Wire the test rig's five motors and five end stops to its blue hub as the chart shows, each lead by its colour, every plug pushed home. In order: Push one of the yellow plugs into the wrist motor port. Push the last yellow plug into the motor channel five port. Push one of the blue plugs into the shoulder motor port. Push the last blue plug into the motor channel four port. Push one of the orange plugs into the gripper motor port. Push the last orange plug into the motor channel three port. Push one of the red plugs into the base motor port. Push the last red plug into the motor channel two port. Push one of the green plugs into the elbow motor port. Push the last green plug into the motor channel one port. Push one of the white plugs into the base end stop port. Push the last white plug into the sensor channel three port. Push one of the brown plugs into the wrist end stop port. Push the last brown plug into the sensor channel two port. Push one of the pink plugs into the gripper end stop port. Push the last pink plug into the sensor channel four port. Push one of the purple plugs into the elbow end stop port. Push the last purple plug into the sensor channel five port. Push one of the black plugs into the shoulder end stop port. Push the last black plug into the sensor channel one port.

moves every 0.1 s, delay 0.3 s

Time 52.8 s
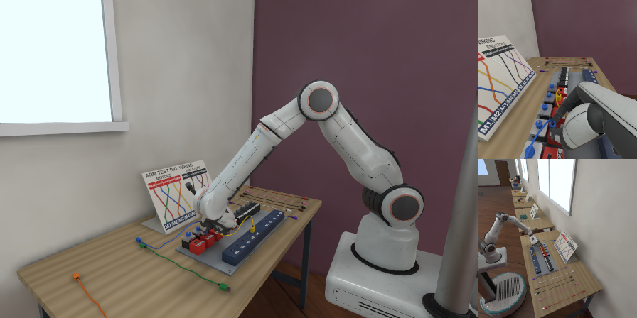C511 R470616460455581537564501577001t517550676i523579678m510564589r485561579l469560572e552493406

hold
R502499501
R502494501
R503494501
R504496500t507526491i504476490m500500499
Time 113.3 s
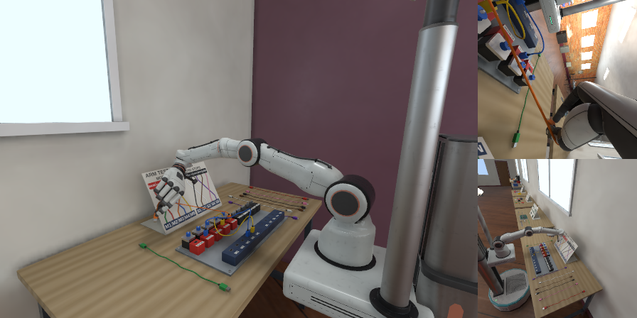C511 R420599463446570454555488417001t528550676i522584677m509562593r486559583l470558575e515536458

R501499499500500500500i500499500m500499505r500499504l501499503
Rm499500504r500499503l501499503
Rt494499500r500499502
Rm500500502r500500502
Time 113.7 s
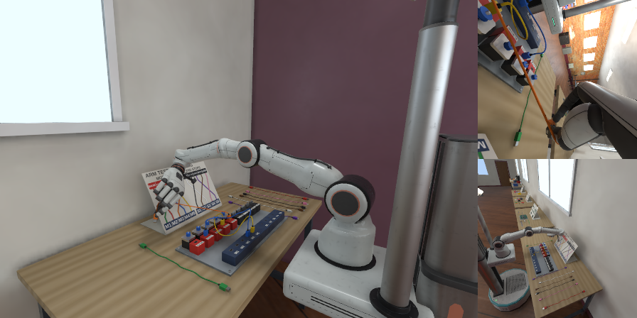C511 R419600463446570454555489417001t528550676i522584678m509562596r486559586l469557578e514537457

Rl500500501
Rr500500501
R501499499500500500500m500500501
hold
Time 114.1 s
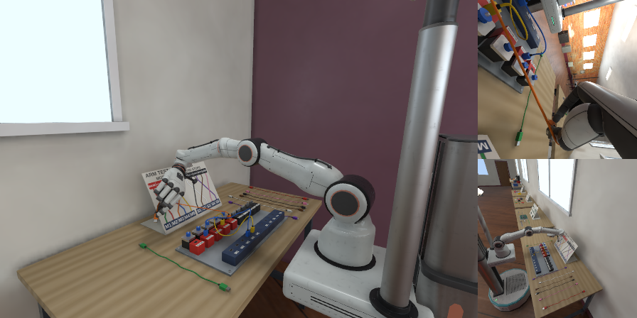C511 R420600464445571455554488416002t526550676i523584678m509562600r486558589l470556581e515536458

hold
hold
hold
hold
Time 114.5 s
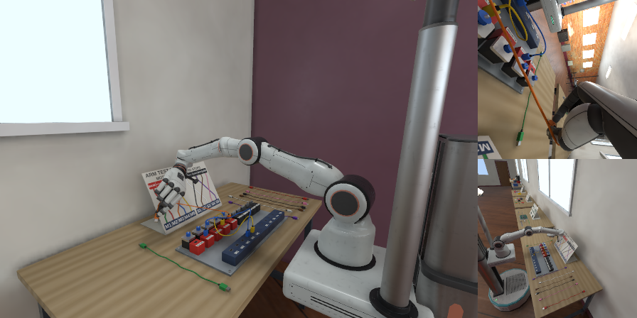C511 R420600464445571456552488416002t525549676i523584678m509562601r486558590l469556581e515535458

R501499499500500500500
hold
hold
hold
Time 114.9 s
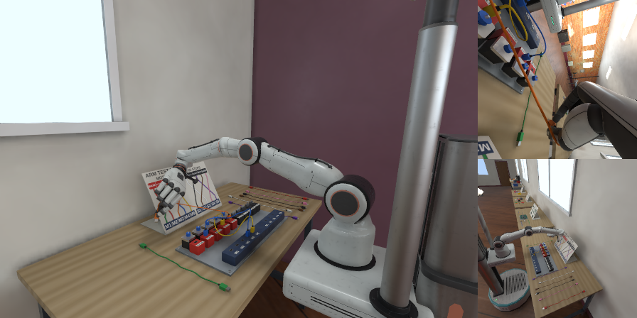C511 R420600464445571456553488416002t525549676i523584678m509562601r486558590l469556581e515535458

hold
Rt498498500i500502500r500500501l501500501
Rt497492500i499508500m500500502r500500502l501500502
Rt497487500i499513500m499500503r500500503l500500503
Rt498488500i499512500m499500503l500500502
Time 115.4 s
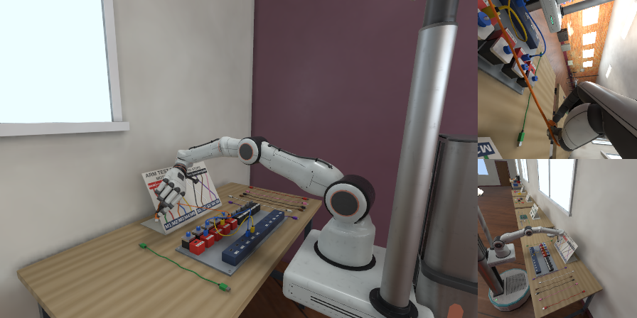C511 R421600465445571456552488415002t524549676i523584678m509562601r486558590l469556581e516534458

Rt498490500r500499502
Rt500496500m500500501
Rt500499500
R501499500
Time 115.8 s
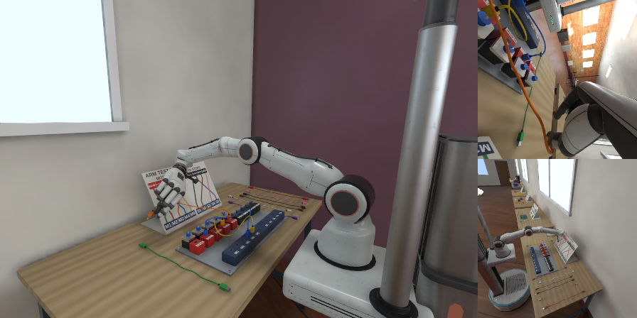C511 R420600464445571456552488415017t522539676i522594678m509562604r486558593l469556584e515534458

Rt500501500
hold
hold
hold
